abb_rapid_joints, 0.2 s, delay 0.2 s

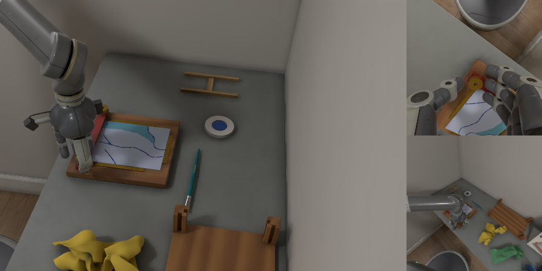R joints -61 66 -97 123 36 99 170, 479 -43 64, 0 0 -100, -13 99 0, 39, tips 0 -32 176, 30 29 178, 0 31 178, -30 29 178. Torso joints 630. Base. Camera 474 -864 905, 26 67 -69, 95 -30 6
MoveAbsJ [-60.8,65.9,-96.8,123.4,35.8,98.7,170.1], vmax, fine, tool0;
g_MoveTo 39.2;
Set_thumb [0.0,-31.7,175.7];
Set_index [30.3,29.1,177.9];
Set_middle [0.0,30.7,177.9];
Set_ring [-30.3,28.6,177.7];
Set_torso [630.1];
Set_base [0.0,0.0,0.0];

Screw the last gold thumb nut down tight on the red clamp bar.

MoveAbsJ [-61.6,52.8,-90.3,123.1,33.1,84.1,132.8], vmax, fine, tool0;
g_MoveTo 38.4;
Set_thumb [0.0,-32.0,175.6];
Set_index [30.3,29.6,178.0];
Set_middle [0.0,30.3,177.8];
Set_ring [-30.3,29.1,177.8];
Set_base [-0.1,0.0,0.0];
